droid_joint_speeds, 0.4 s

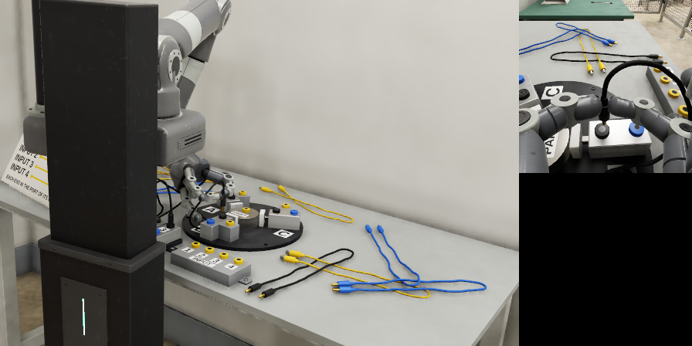R joints -7 70 21 120 -93 105 -104, 303 -66 110, -27 -92 -28, -96 29 -3, 5, tips 0 -16 158, 30 92 178, 0 12 161, -30 91 177. Torso joints 877. Base. Camera -1023 -729 636, 88 38 -30, 41 -91 6

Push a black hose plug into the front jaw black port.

[0.03, 0.02, 0.01, 0.00, -0.02, -0.08, 0.08, 1.00, 0.000, 0.000, 0.000, 0.000, 0.005, -0.004, 0.000, 0.000, 0.000, 0.000, 0.005, -0.003, 0.000, 0.000, 0.000, 0.000]
